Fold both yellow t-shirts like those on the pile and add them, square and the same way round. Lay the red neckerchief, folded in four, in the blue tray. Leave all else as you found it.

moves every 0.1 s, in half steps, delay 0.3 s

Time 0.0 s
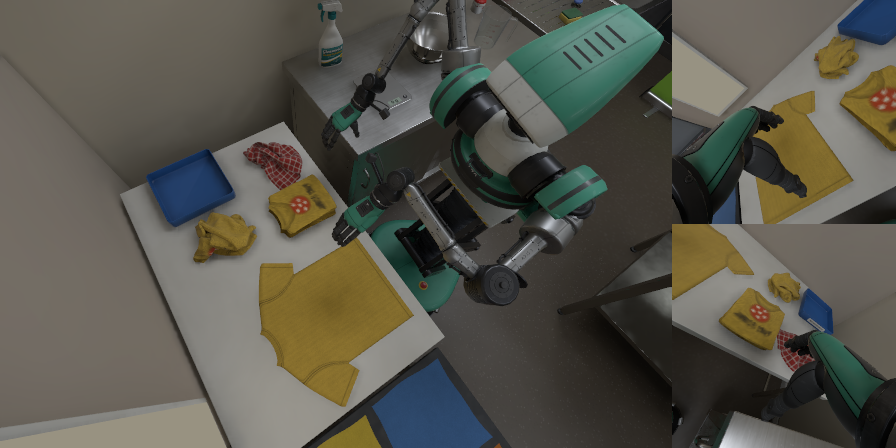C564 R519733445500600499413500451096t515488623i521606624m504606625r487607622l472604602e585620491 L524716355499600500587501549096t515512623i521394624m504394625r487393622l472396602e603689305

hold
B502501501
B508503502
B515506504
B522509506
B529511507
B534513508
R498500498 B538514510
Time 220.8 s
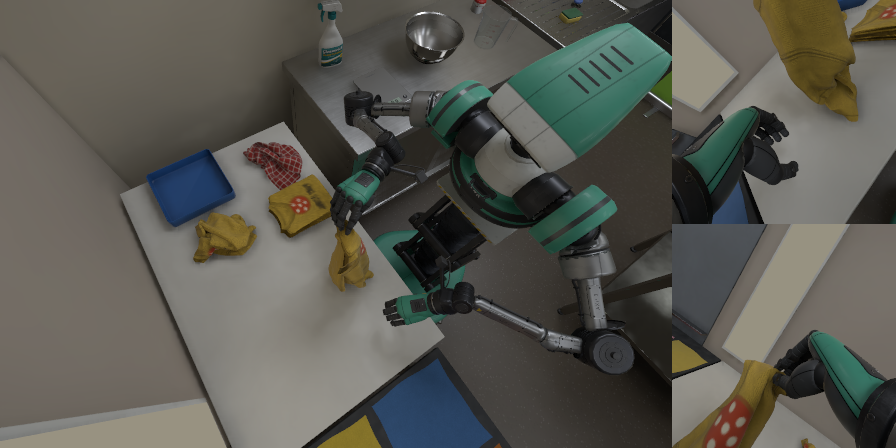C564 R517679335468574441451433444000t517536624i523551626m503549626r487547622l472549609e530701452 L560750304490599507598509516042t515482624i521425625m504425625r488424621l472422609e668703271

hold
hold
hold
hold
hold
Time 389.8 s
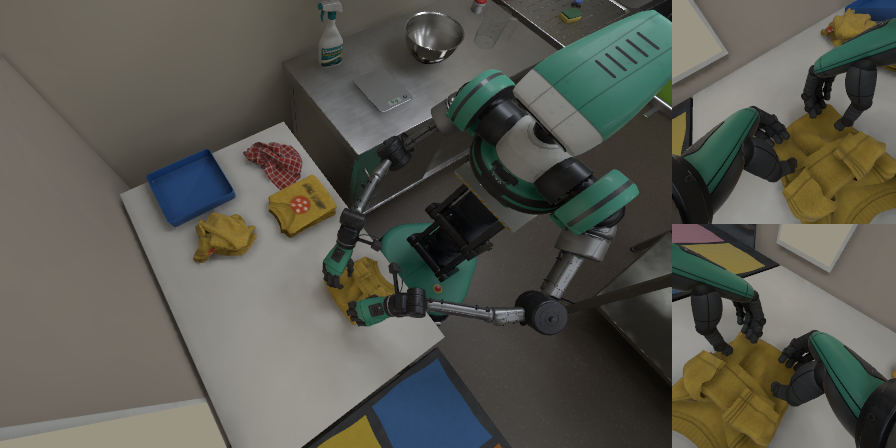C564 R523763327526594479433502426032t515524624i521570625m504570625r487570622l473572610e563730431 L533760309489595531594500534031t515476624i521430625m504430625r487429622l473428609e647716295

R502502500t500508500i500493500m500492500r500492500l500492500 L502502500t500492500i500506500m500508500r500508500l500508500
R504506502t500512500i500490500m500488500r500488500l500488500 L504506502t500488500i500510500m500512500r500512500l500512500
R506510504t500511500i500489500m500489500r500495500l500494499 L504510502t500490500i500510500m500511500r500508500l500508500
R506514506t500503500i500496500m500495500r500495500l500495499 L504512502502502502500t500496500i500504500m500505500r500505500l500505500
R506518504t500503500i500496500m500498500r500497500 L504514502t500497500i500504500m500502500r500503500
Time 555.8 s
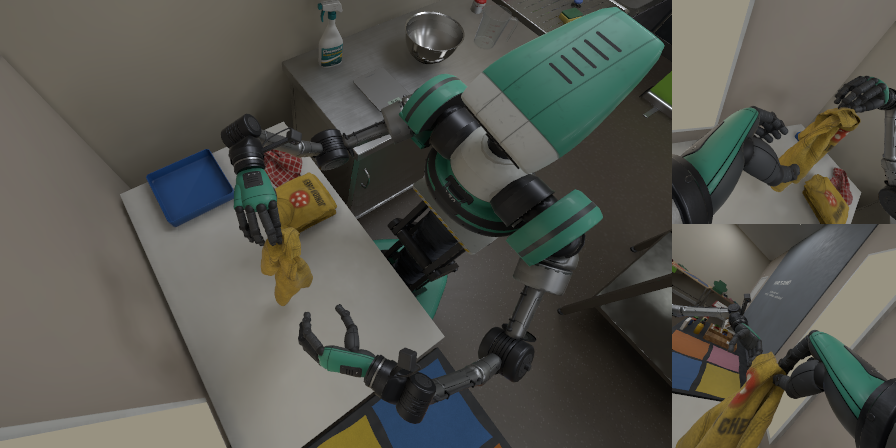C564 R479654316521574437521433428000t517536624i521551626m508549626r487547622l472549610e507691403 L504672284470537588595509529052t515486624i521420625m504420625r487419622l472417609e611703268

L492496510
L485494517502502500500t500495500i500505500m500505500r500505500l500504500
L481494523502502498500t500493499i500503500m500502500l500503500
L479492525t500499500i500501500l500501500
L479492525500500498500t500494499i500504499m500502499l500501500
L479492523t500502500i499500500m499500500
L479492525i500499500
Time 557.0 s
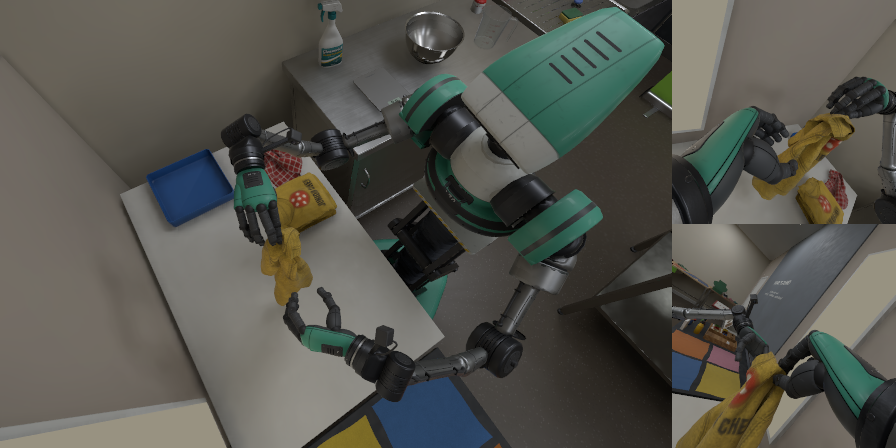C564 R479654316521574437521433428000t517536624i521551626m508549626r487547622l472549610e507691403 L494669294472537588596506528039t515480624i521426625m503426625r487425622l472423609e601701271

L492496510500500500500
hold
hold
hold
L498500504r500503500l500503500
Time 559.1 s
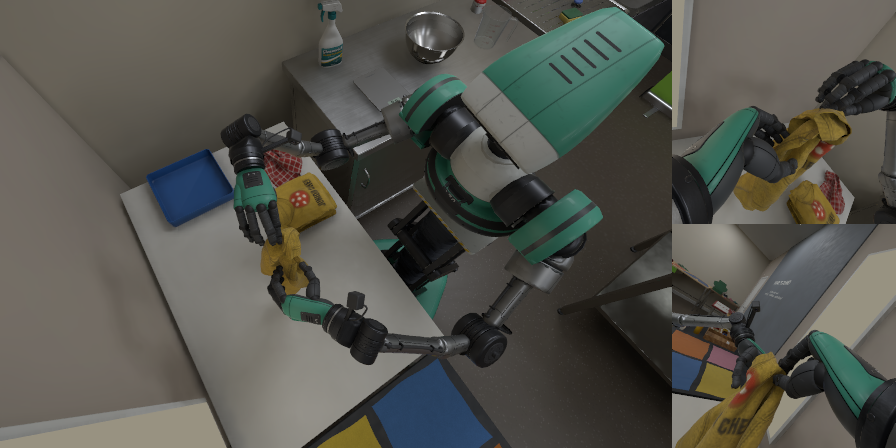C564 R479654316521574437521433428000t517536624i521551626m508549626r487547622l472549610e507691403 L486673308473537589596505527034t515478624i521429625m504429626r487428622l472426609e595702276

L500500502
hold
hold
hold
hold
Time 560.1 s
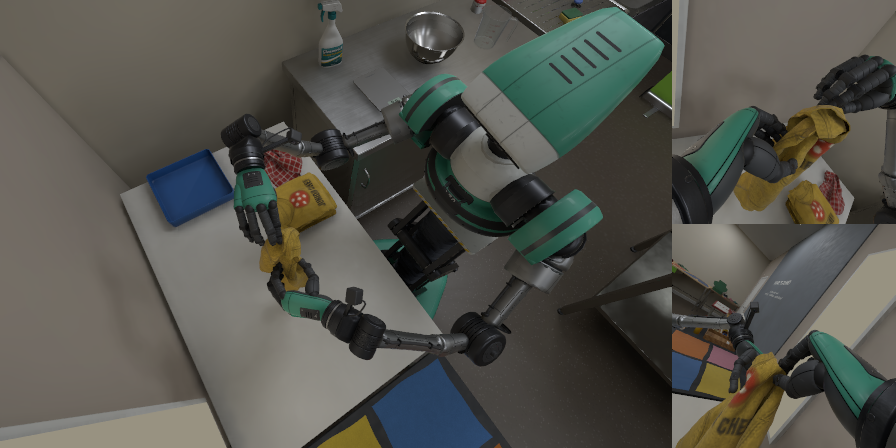C564 R479654316521574437521433428000t517536624i521551626m508549626r487547622l472549610e507691403 L485674310473537589596505527034t515478624i521429625m504429626r487428622l472426609e595703277

Lm500505500
L500500504t500496500i500505500m500506500r500506500l500505500
L500500504t500496500i500505500m500506500r500506500l500505500
L498502504i500505500m500506500r500506500l500506500
L498502504t500496500i500505500m500506500r500506499l501506500
Lt500496500i500505500m500506500r500506499l501506500
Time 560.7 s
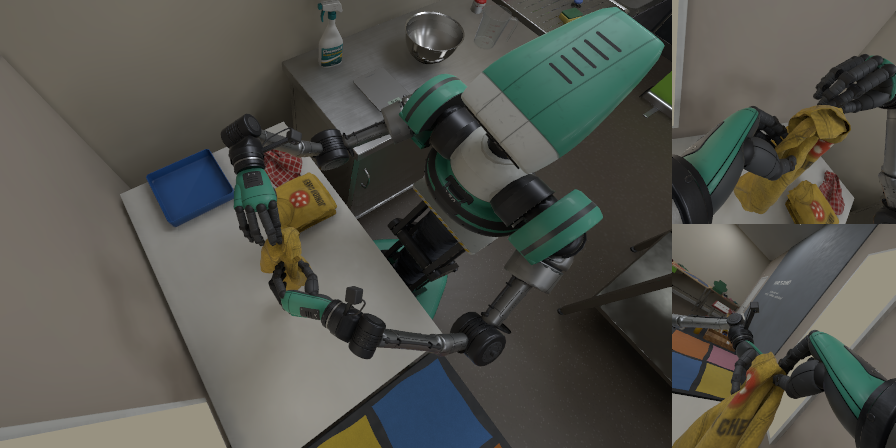C564 R479654316521574437521433428000t517536624i521551626m508549626r487547622l472549610e507691403 L485674311473537589596505527021t515472624i521435625m504436626r487437622l472433609e595703277

Lt499496500i500505500m500506500r500506500l500506500
Lt499496500i500505500m500506500l500506500
Lt500496500i500506500m500506500r500505500l500506500
Lt500495500i500506500m500506499r500506500l500506500
Lt500495500i500506499m500506499r500506500l500506500
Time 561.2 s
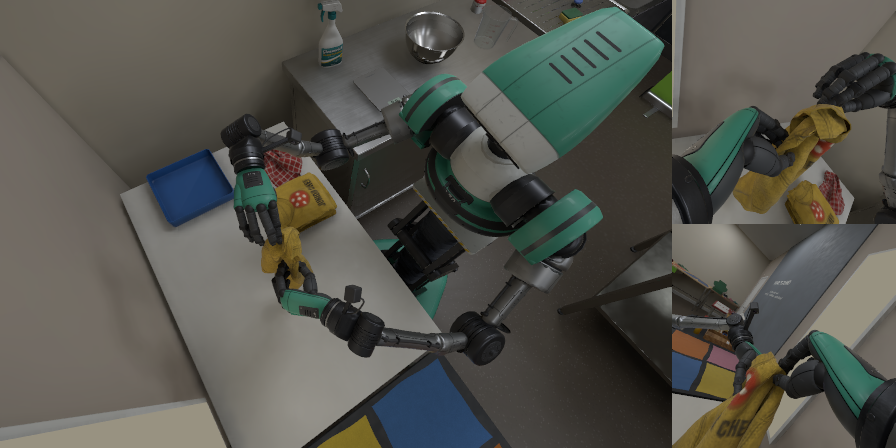C564 R479654316521574437521433428000t517536624i521551626m508549626r487547622l472549610e507691403 L485674311473537589596505527007t515466624i521443626m504446626r487446622l472443609e595703277

Lt500495500i500507499
Lt500493500
Lt500494499i499502499m500502499
Lt501483494i499509497m500506497
Lt503471487i498515493m501509495
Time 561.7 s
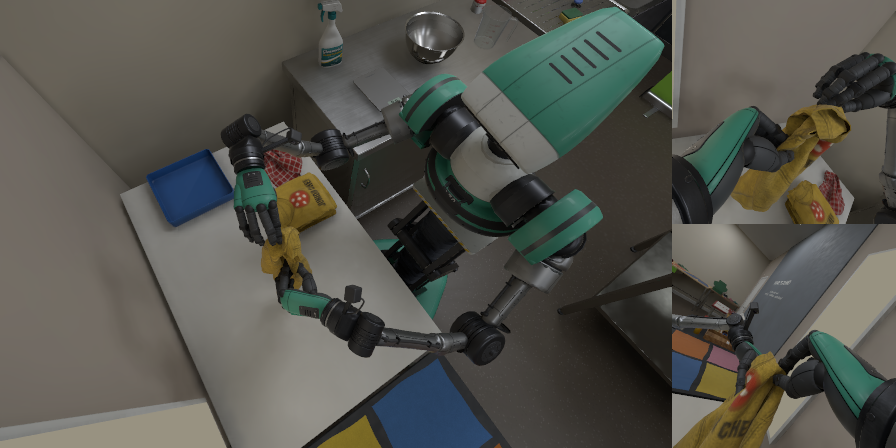C564 R479654316521574437521433428000t517536624i521551626m508549626r487547622l472549610e507691403 L485674311473537589596505527000t515463626i522450626m504451626r487453622l472451610e595703277

Lt505463481i497519491m502511494
hold
Lt505465483
Lm503509495
hold
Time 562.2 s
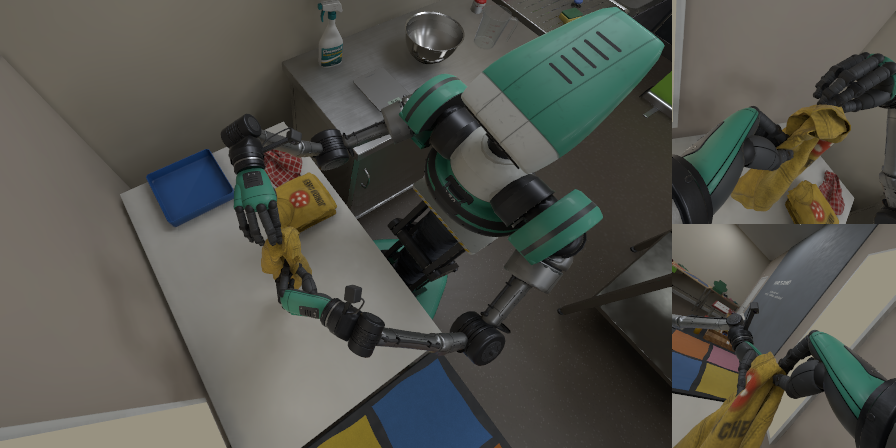C564 R479654316521574437521433428000t517536624i521551626m508549626r487547622l472549610e507691403 L485674311473537589596505527000t515460625i523449626m502453625r487453622l472451610e595703277

Lt504466483
Li496521490
hold
hold
hold
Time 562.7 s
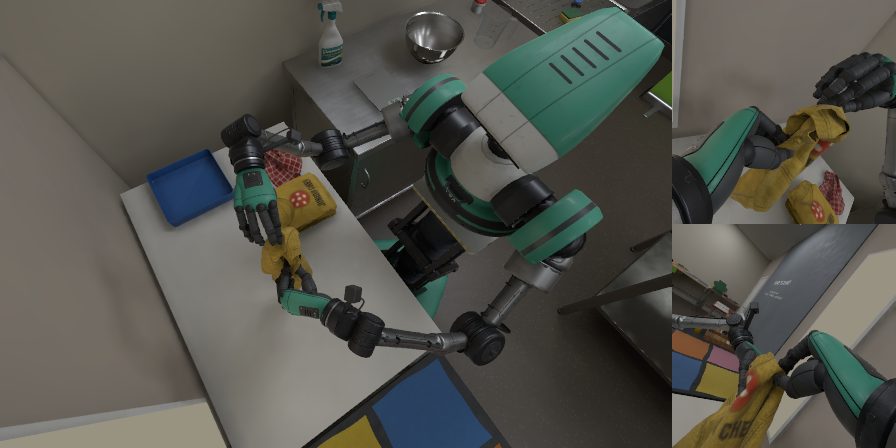C564 R479654316521574437521433428000t517536624i521551626m508549626r487547622l472549610e507691403 L485674311473537589596505527000t514459625i522449626m502453625r487453622l472451610e595703277

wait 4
L502498500
R500498500500504500500 L504496496496498500500
R500500500500508500500 L506492492494496502500
R498502498500512500500 L508488486490496502500
R498502498500516500500 L509486480486496502500
R500502498500518498500 L511486478484494503500
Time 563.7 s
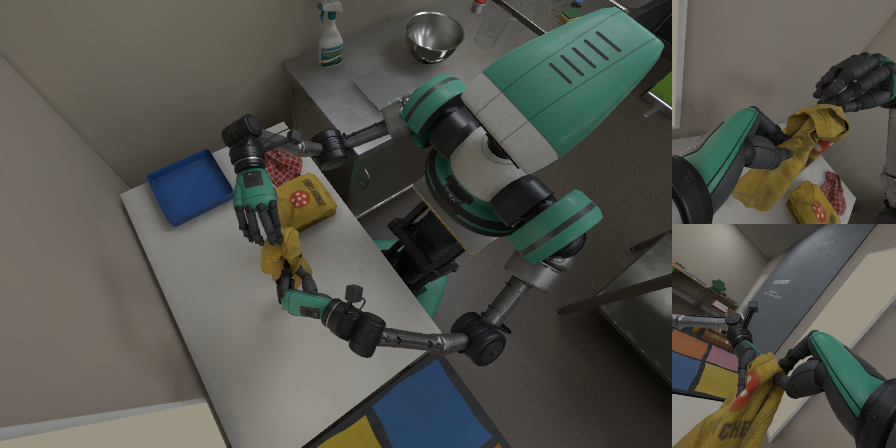C564 R479654316520574436518433428000t517536624i521551626m508549626r487547622l472549610e507692403 L485674310471539588596507528000t514459625i521448626m502453625r487453622l472451610e595703276

R500502498500518498500 L511484480484494505500
R500502498500516500500 L511484480484496505500
R498500498500516500500 L509486478484496505500
R498502496500518498500 L509486480486494502500
R498502496500518498500 L509486480486494502500
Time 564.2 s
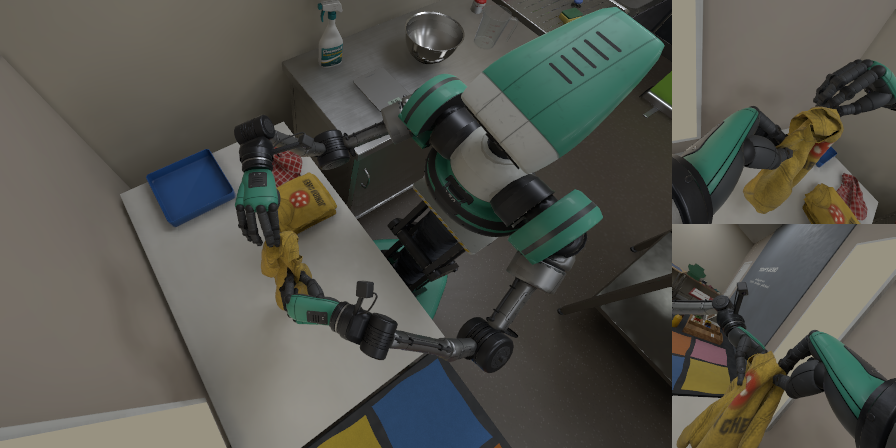C564 R478655315510574434507433426000t516536624i521551626m508549626r487547622l472549610e508696406 L488670304466549580594513531000t514459625i521448626m502453625r487453622l472451610e598699272

R500500496502518500500 L509488480484494503500
R500502496502518500500 L509488480484494505500
R498502496500518500500 L509488480484496505500
R498502498500518500500 L509488478484496505500
R498500498500518500500 L507488478484494503500e513484484
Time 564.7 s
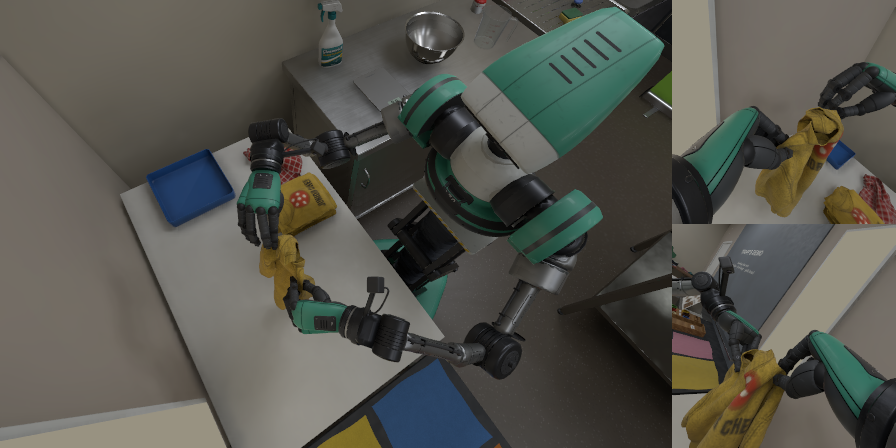C564 R477656314500575434494434425000t516536624i521550626m508549626r487547622l472549610e508698408 L490668299461559571592521534000t514459625i521448626m502453625r487453622l472451610e600696269

R498502496500518498500 L507488482484492503500
R498502496500518498500 L509488482482490503500
R498500496500518498500 L509488482482488503500
R498502496502518498500 L507490482482488503500
R498502496502518498500 L507492482480488503500
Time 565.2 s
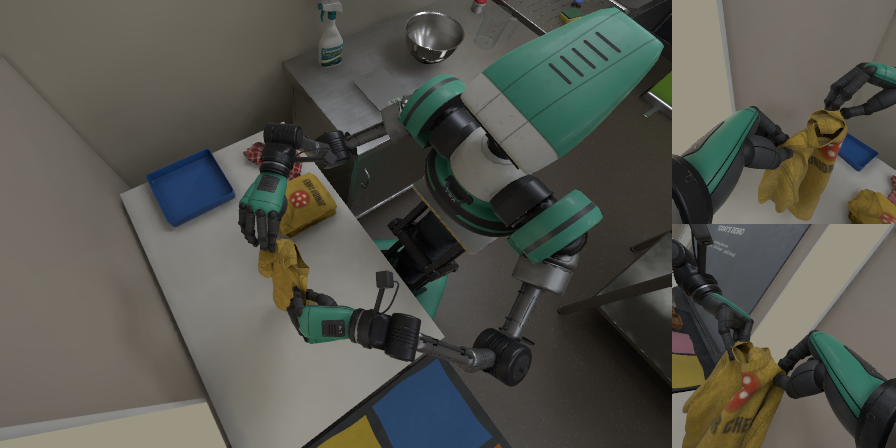C564 R476656313490576435481435427000t516536624i521550626m508549626r487547622l472549610e509700410 L492665293455567558589528536000t514459625i521448626m502453625r487453622l472451610e603693266

R498502494500518498500 L507490482480490503500
R500502494500516498500 L507490480482490503500
R498502494500516500500 L507490482482488503500
R498502494500518500500 L507490484480488503500
R498502494500518498500 L507490484480488503500
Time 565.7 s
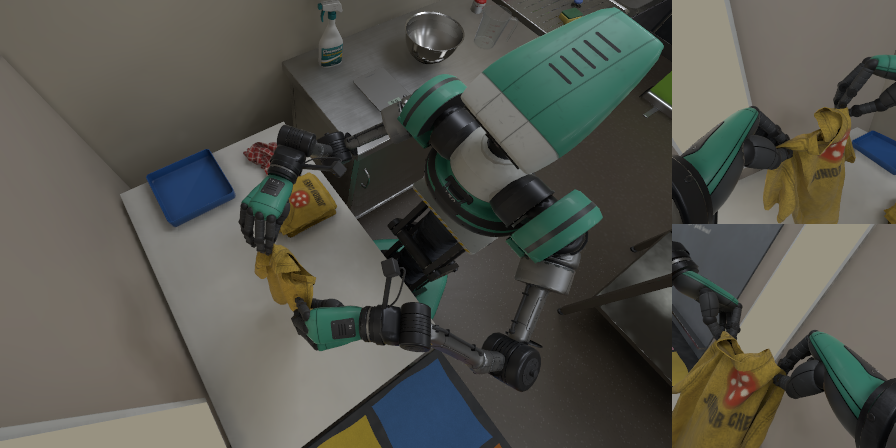C564 R475657312482576438469436430000t516536624i521550626m508549626r487547622l472549610e509701409 L493663287449574543585536539000t514459625i521448626m502453625r487453622l472451610e605690264

R498502494502518498500 L505492482482488501500
R498502494502518498500 L505492482482488501500
R498502494500518498500 L505492482480490503500
R498502494500518498500 L505492482480490503500
R498502494500518498500 L505492482480488503500
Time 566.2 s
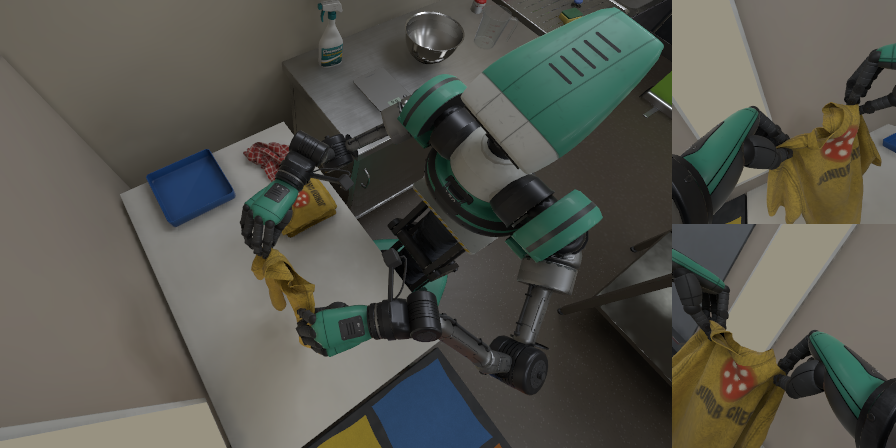C564 R474658311474577442457437435000t515536624i521550626m508549627r487547622l472549610e510701407 L495661282444579524579544542000t514459625i521448626m502453625r487453622l472451610e607688262

R498502492500518498500 L505492484480488503500
R498502492502518500500 L503494484482488503500
R498502492502518500500 L503494484482488503500
R498502492500518498500 L503496484480488503500
R498502494500516498500 L503496484482490503500
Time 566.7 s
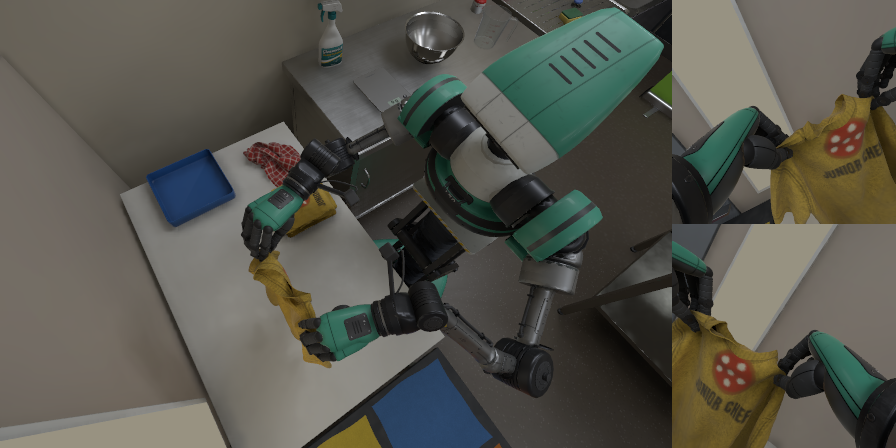C564 R473659309465578448445438444000t515536624i521550626m508550627r487547622l472549610e511701403 L496659276440580501573554541000t514459625i521448626m502453625r487453622l472451610e608685261

R498502496500514498500 L504494486486492500500
R498500496500510500500 L504496490488494500500
R498500498500508500500 L502498494492494500500
L500500496496496500500
hold
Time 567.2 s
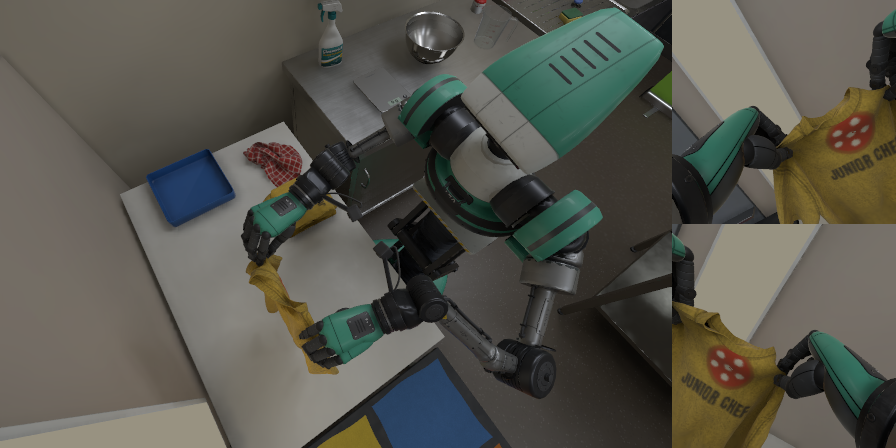C564 R472660308460579453437439451000t515536624i521550626m508550627r487547622l472549610e512700399 L497658272440579486570560539000t514459625i521448626m502453625r487453622l472451610e608685260

hold
hold
hold
hold
hold
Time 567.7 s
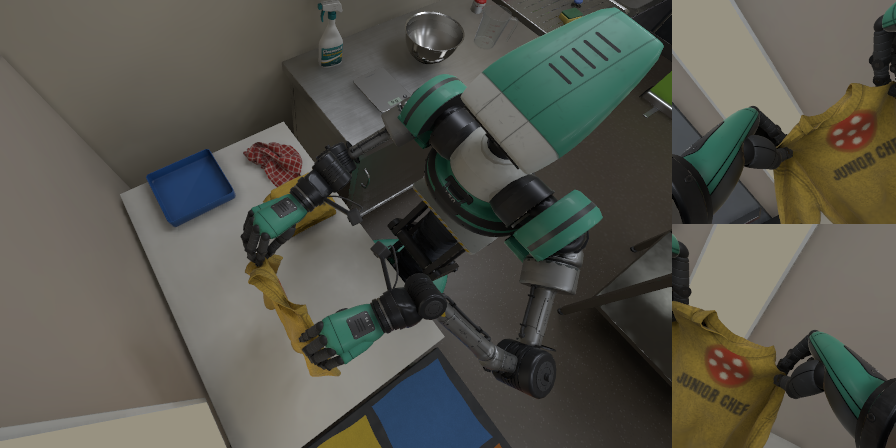C564 R472660307459579455436439452000t515536624i521550626m508550627r487547622l472549610e512700398 L497658271440578482569561539000t514459625i521448626m502453625r487453622l472451610e608684260

hold
hold
hold
hold
hold
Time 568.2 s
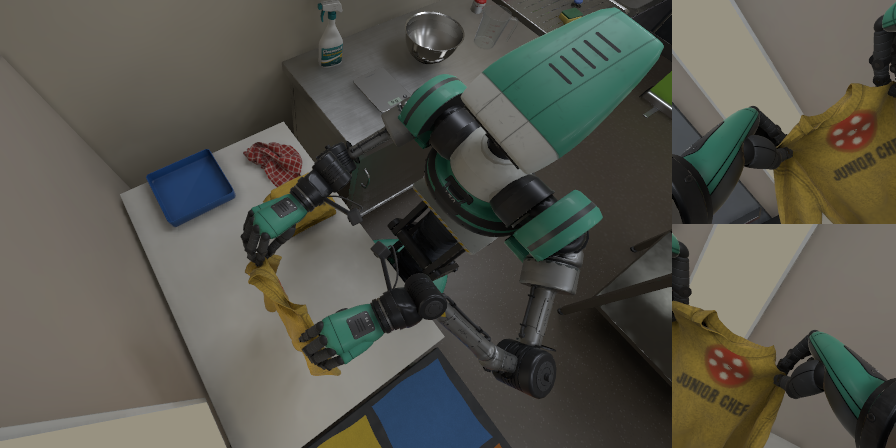C564 R472660307459579454436439452000t515536624i521550626m508550627r487547622l472549610e512700398 L497658271440578482569561539000t514459625i521448626m502453625r487453622l472451610e608684260

hold
hold
hold
hold
hold
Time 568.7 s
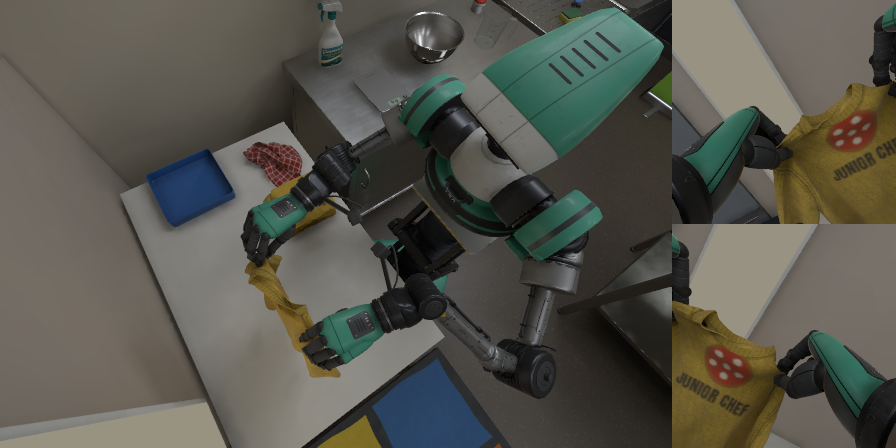C564 R472660307459579455436439452000t515536624i521550626m508550627r487547622l472549610e512700398 L497658271440578482569561539000t514459625i521448626m502453625r487453622l472451610e608684260

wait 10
R500498500
R496498498 L498498498 B498500500
R494500496 L494498496 B496500500
R492498496 L492498496 B494500500
R490496496 L490498496 B493501500
R486498494 L486500492 B491501500
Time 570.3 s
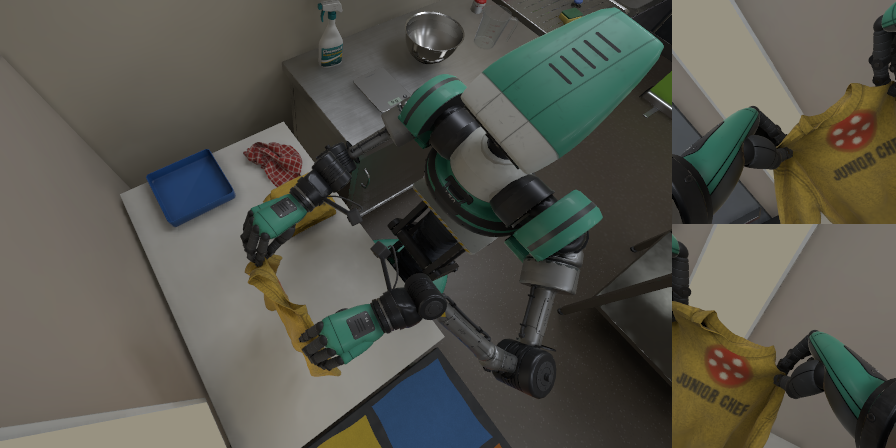C564 R471660307459579455436440452000t515536624i521550626m508550627r487547622l472549610e512700398 L496658270440578482569561539000t514459625i521448626m502453625r487453622l472451610e608684261

R484498491 L484500491 B490501500
R480498489 L482500489 B488501500
R478498491 L478498489 B487501500
R476498491 L476498489 B486501500
R474496491 L476496489 B485501500
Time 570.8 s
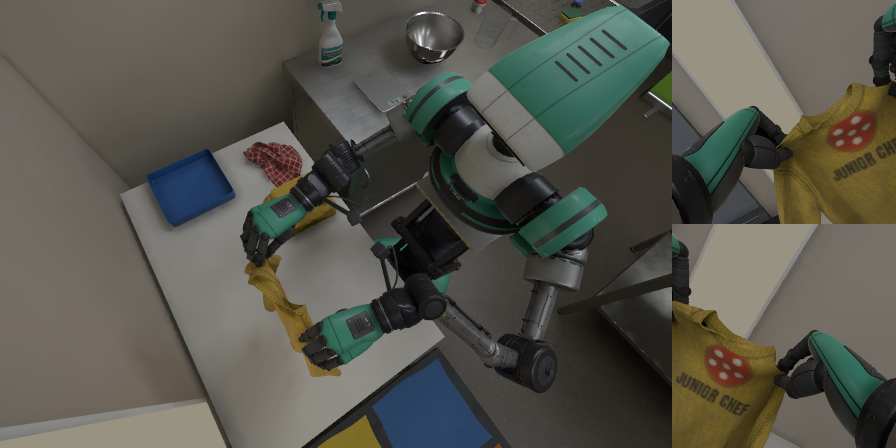C564 R472660307459579455436440452000t515536624i521550626m508550627r487547622l472549610e516698399 L497658271440578483569561539000t514459625i521448626m502453625r487453622l472451610e610684264

R472498487 L473498485 B484501500
R472498487 L473500485 B484501501
R472498487 L471500485e488490504 B484501501
R472498487 L471498485 B483501500
R471498485 L471498485 B483501500
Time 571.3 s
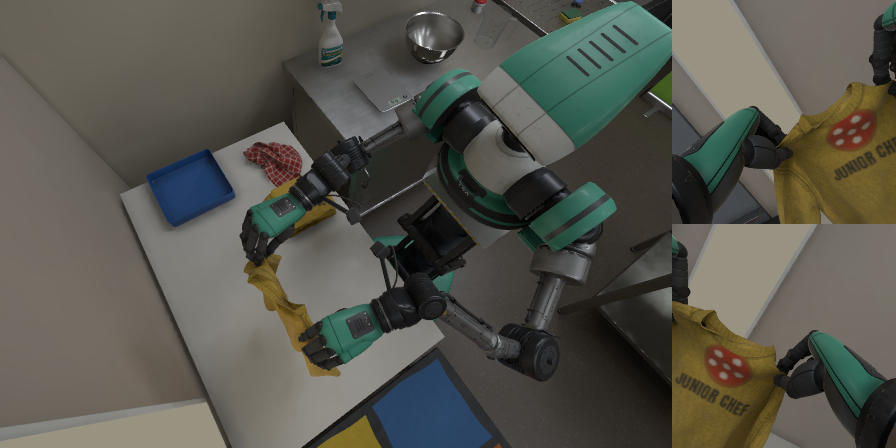C564 R472660307459579455436440452000t515536624i521550626m508550627r487547622l472549610e521696401 L496658271440578483569561539000t514459625i521448626m502453625r487453622l472451610e612683269

R472498487 L474498487 B483501500
R472496487 L474498487500502502500 B484501500
R472498489500502500500 L473500485 B484501500
R474498489 L473500485 B485501501
R476500489 L476500487 B486501500
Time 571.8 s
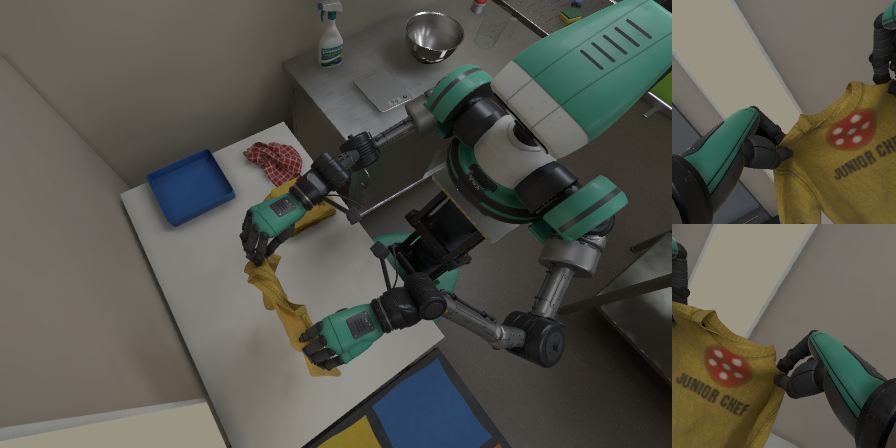C564 R472660308459579455436440452000t515536624i521550626m508550627r487547622l472549610e530691402 L497658271440578483569561539000t514459625i521448626m502453625r487453622l472451610e615680276

R478498491 L480498489 B488501500
R480498493 L482500491 B489501500
R482498493 L484500491 B490501500
R484500493 L486500492 B491500500
R490498494 L490498494 B493500500
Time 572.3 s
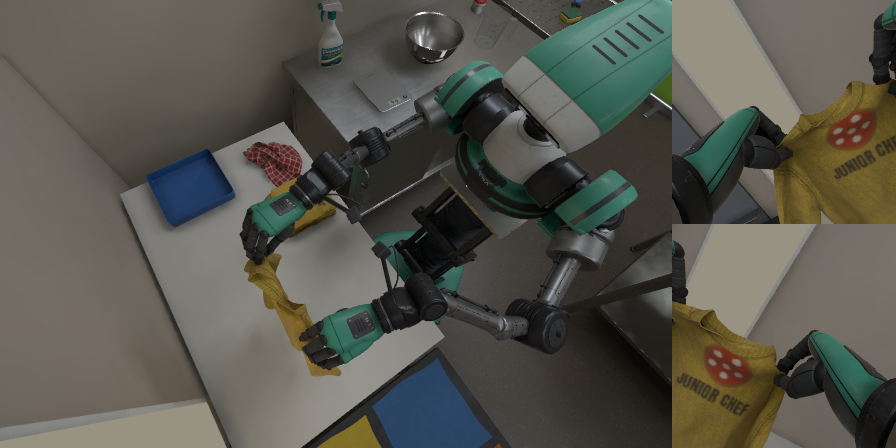C564 R472660308459579455436440452000t515536624i521550626m508550627r487547622l472549610e536687403 L497658271440578483569561539000t514459625i521448626m502453625r487453622l472451610e617678282

R492498498 L492498496 B495500500
R494500498 L494500498
hold
hold
hold
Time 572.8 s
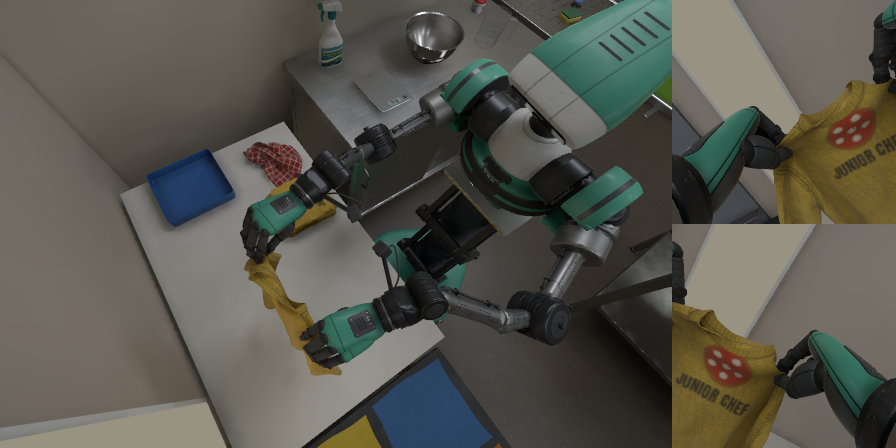C564 R472660308459579455436440452000t515536624i521550626m508550627r487547622l472549610e538686404 L497658272440578483569562538000t514459625i521448626m502453625r487453622l472451610e618677285

hold
hold
hold
hold
hold
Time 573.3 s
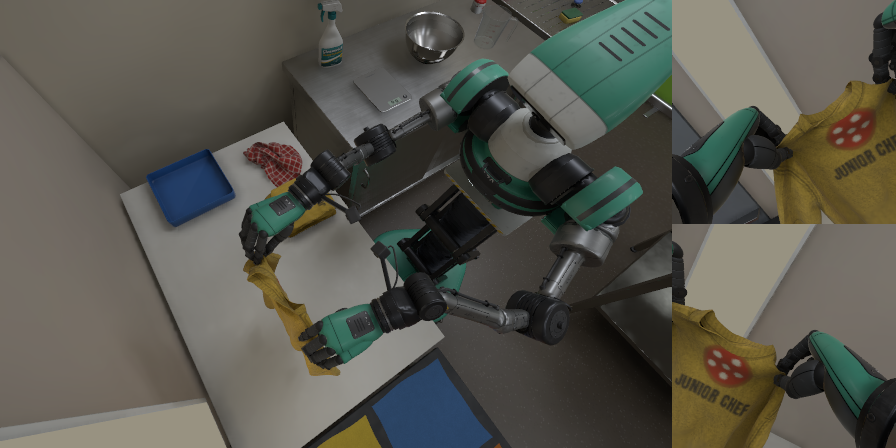C564 R472660308459579455436440452000t515536624i521550626m508550627r487547622l472549610e538685404 L497658271440578483569562539000t514459625i521448626m502453625r487453622l472451610e618677285

hold
hold
hold
hold
hold
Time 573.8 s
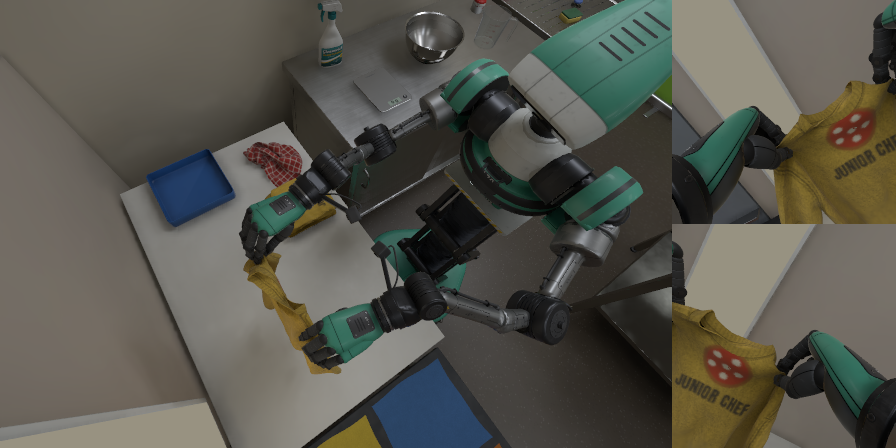C564 R472660308459579455436440452000t515536624i521550626m508550627r487547622l472549610e538685404 L497658271440578483569562539000t514459625i521448626m502453625r487453622l472451610e618677285

R492506488e496488500 L490504488
R481514477500500502500e494480502 L479512475498500502500
R475524469498500502500e492476502 L473520463
R473532467498500502500e498482496 L473528459498500504500
R479536475498500504500e502498494 L479530469498500504500
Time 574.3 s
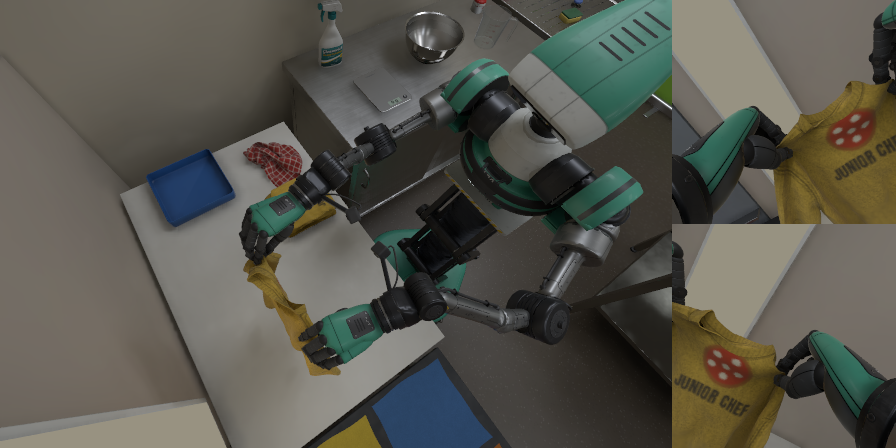C564 R471661307459579455436440452000t515536624i521550626m508550627r487547622l472549610e538685404 L496659271440578483569562539000t514459625i521448626m502453625r487453622l472451610e617677285

R491536484496500504500e504514500 L491532482498500504500
R508538500e504532512 L508534498
R522538513498500502500 L522538511498500502500
R533542523 L533540521498500502500
R537542525500500502500 L539542523498500502500
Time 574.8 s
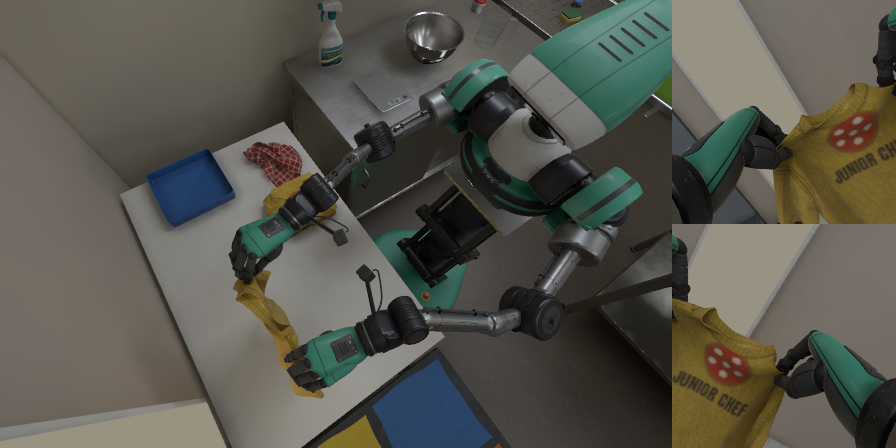C564 R466670300457577454438437453000t515536624i521550626m508550627r487547622l472549610e538684404 L490667262438576482567564537000t514459625i521448626m502453625r487453622l472451610e616679287

R537542523e513556530 L537540523
R535540521500498502500e515552528 L535540523500500502500
R533540521 L533540521
R531538521498500500500 L533540521
R533540521 L533538521
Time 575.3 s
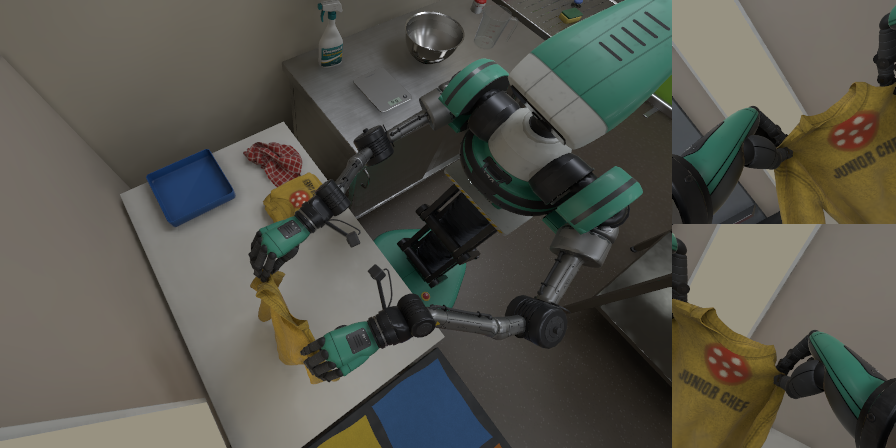C564 R474679305455576453439436454000t515536624i521550626m508550627r487547622l472549610e540696410 L497677267436575481566566537000t514459625i521448626m502453625r487453622l472451610e624689284

R533540523500500500500 L533540521498500502500
R533540521 L533540521
R533540521500500502500 L533540521
R533540521 L533538521
R535538521 L535538521500500500500
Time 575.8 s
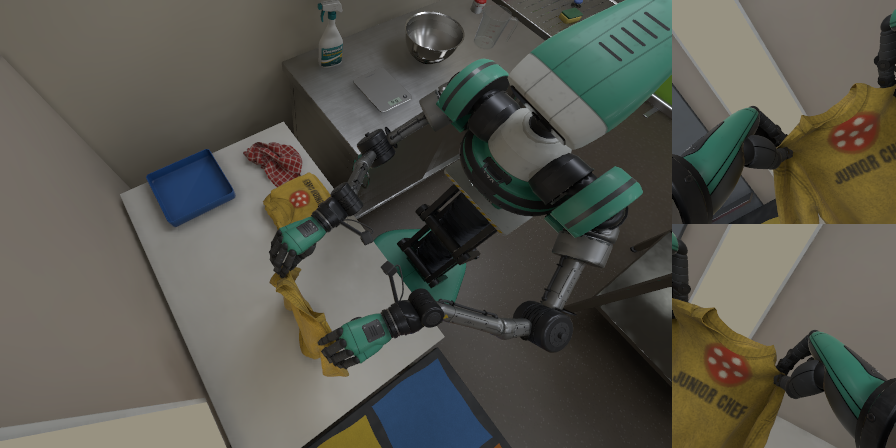C564 R482690311455575452439435455000t515536624i521550626m508550627r487547622l472549610e544707418 L506687272435574480565567537000t514459625i521448626m502453625r487453622l472451610e633698283

R535538521 L535538521e538520501
R533540523 L533538521498500502500e538518501
R533540521498498500500 L533538523
R533538521 L533540523
R533538521500500502500 L533538521
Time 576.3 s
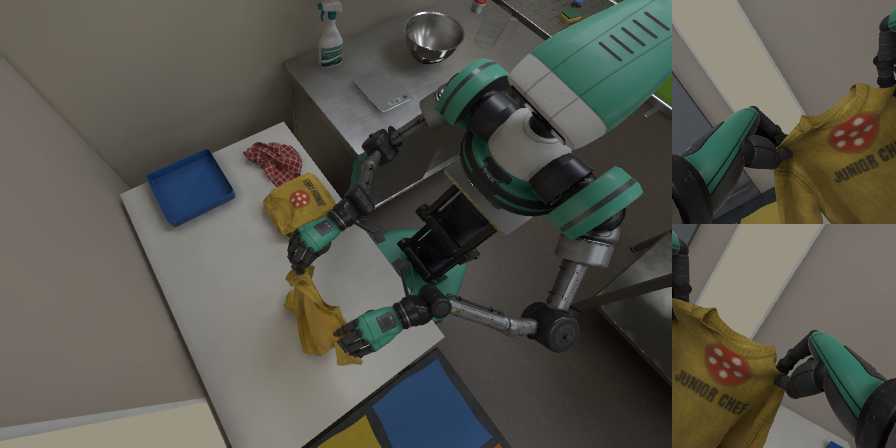C564 R491701317454575452440434455000t515536624i521550626m508550627r487547622l472549610e550717428 L515699278435573480564568536000t514459625i521448626m502453625r487453622l472451610e645706284

R535538521500500502500 L533538521
R535538521 L535538521500500502500
R533538523e525518535 L535538521
R533538523500500500500e527516535 L533538521
R535538521498500500500e531518533 L533538521498500500500
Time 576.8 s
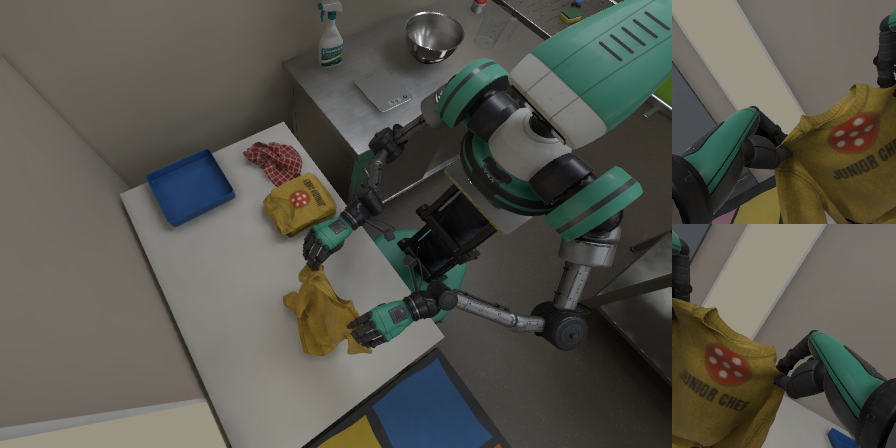C564 R500711323453573451441433456000t515536624i521550626m508550627r487547622l472549610e558724436 L524709284434572479564568536000t514459625i521448626m502453625r487453622l472451610e655712287

R535538521498500502500 L533540521
R533540523 L535540521
R533538521 L533538523500500502500
R533538521 L533538523
R533540521 L533540523498500502500
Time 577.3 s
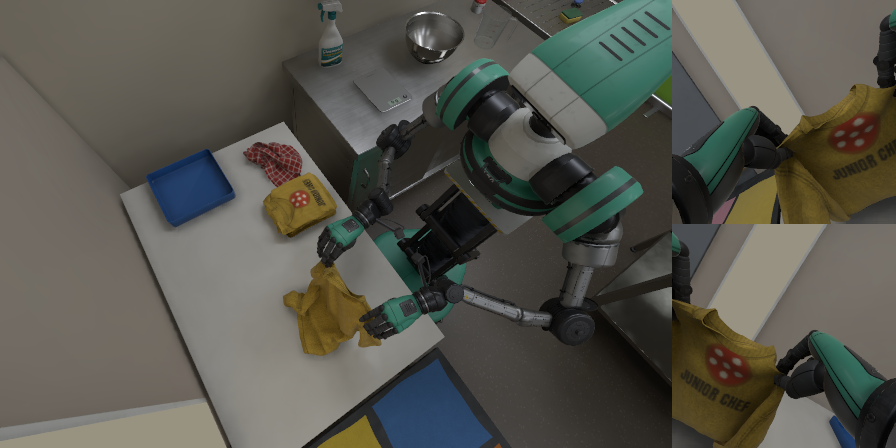C564 R508721328452573450441432457000t515536624i521550626m508550627r487547622l472549610e564728443 L532719289433571479563569535000t514459625i521448626m502453625r487453622l472451610e662716290

R533540521498500502500 L533540519
R533540521 L533538521e535508517
R535538521 L533538521500500502500e535506517
R533538521 L533540521
R533540521500500502500 L533540521
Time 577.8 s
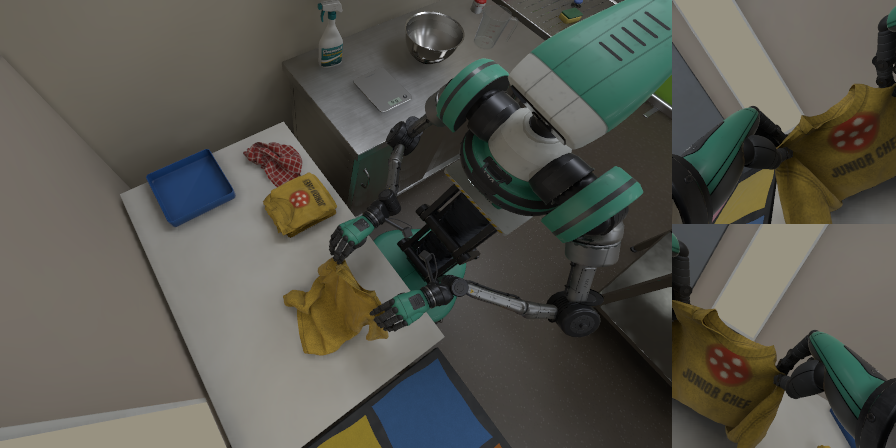C564 R517732335451572450442431457000t515536624i521550626m508550627r487547622l472549610e577732452 L541730295432570478562571535000t514459625i521448626m502453625r487453622l472451610e674720296

R533540521498500502500e541504527 L533540521498500502500
R533540523 L533540521
R533540523 L533538521
R535538521500500502500 L535538521
R535538521 L535538523500500502500
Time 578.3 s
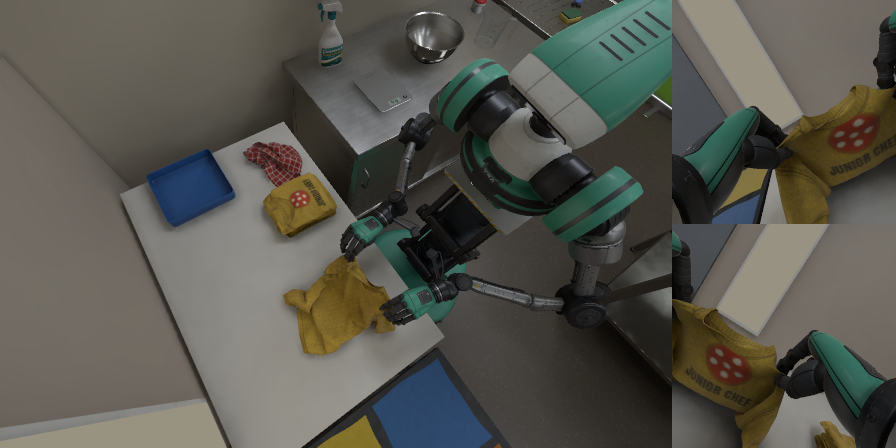C564 R526742341450571450443430458000t515536624i521550626m508550627r487547622l472549610e588733458 L550741301431569477561572534000t514459625i521448626m502453625r487453622l472451610e683723303

R535538521498500502500 L535538523
R535536523 L535536521498500502500
R535536523 L535536521e527498519
R535536523 L535538523e525496515
R535536523498500500500 L535536523e523494515
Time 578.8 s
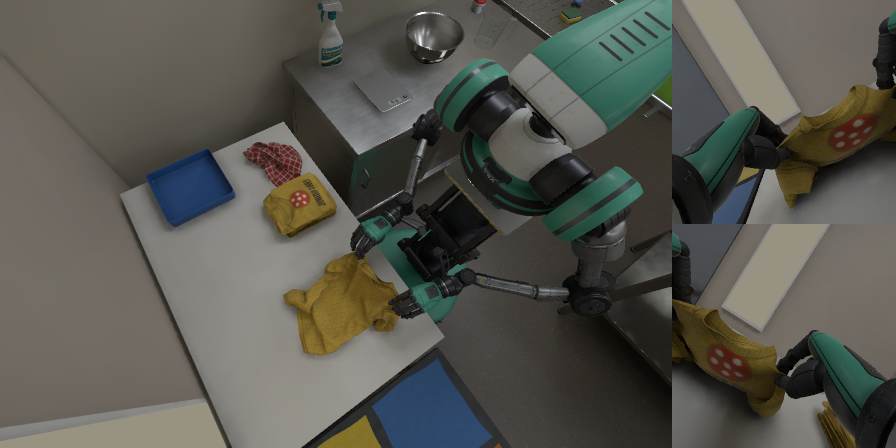C564 R535753347449570449444429458000t515536624i521550626m508550627r487547622l472549610e601733463 L559751307430568477560573534000t514459625i521448626m502453625r487453622l472451610e691724311

R535536523498500502500 L535534523498500502500e523494515
R535534525498500504500 L537534523498500504500
R537534525498500504500 L539534525498500504500
R537530525496500504500 L537530525498500504500
R535528523 L535528521498500504500
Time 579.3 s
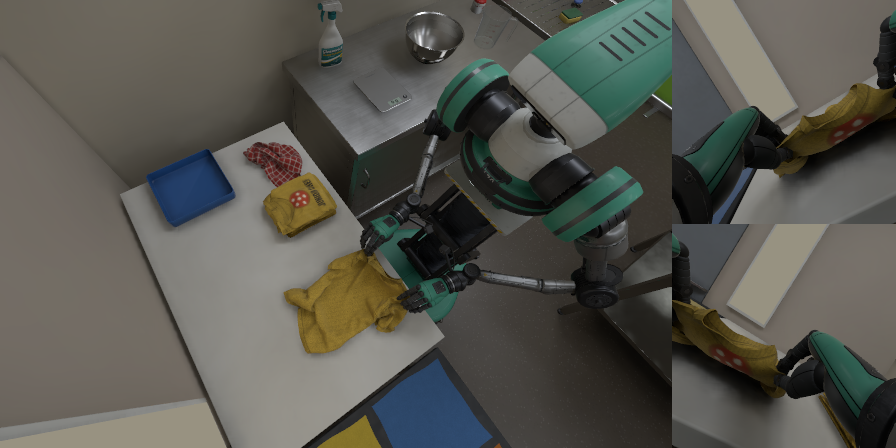C564 R544761352449569449444428459000t515536624i521550626m508550627r487547622l472549610e608731467 L567759312430567476559574533000t514459625i521448626m502453625r487453622l472451610e696723314

R531524521498500502500 L531524519498500504500
R523518515 L523518515
R514512510500500502500 L516512509
R506506506 L508506504
R502502502 L502504502500500500500
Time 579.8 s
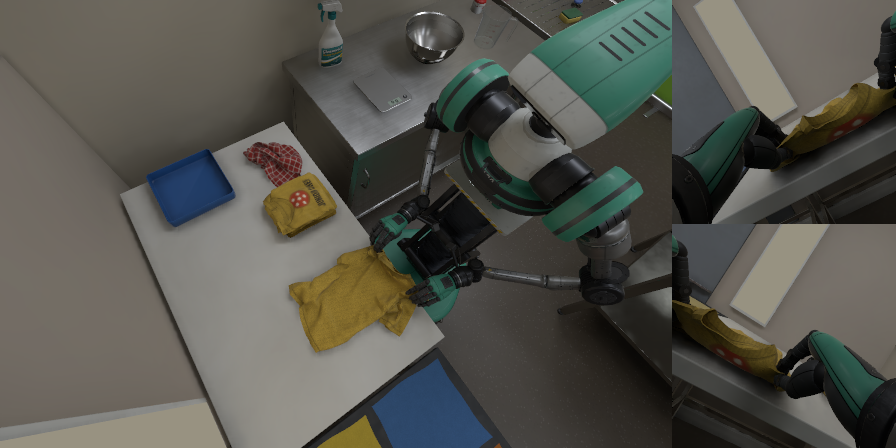C564 R554769359446566447447425461000t515536624i521550626m508550627r487547622l472549610e608727473 L577767319427564475556577532000t514459625i521448626m502453625r487453622l472451610e701721316

L500500500
hold
hold
hold
hold
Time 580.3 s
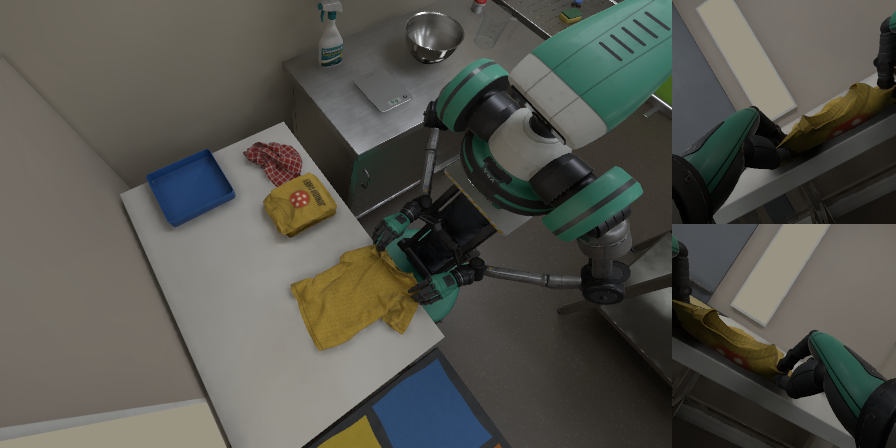C564 R555770360446565447447425461000t515536624i521550626m508550627r487547622l472549610e608727474 L578769320427563475556577532000t514459625i521448626m502453625r487453622l472451610e701721316

hold
L500500498
hold
hold
hold
hold
hold
L500500500
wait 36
R502502502496500502500t504531486i498481491m497489494r500501500l500501500 L502502502498500504500t505469484i498520491m503508495r500499500l500499500
R504504504494500504500t502518493i499493497m496498498r499507500l500506500 L504504504496500506500t503483492i499506497m502499498r500492501l499493501
R504504504496500504500t500499499i500509500m496511499r500515500l499514501 L502502502496500506500t501504498i500492499m500485501r500487501l499486501
Rt500490500i500516500m498514499r500516500l500516500 Lt500515500i499486500m499483501r499479501l500480500
Rt500487500i500517499m499513499r501510499l500512500 Lt500518501i500484500m500487499r500485500l501486499
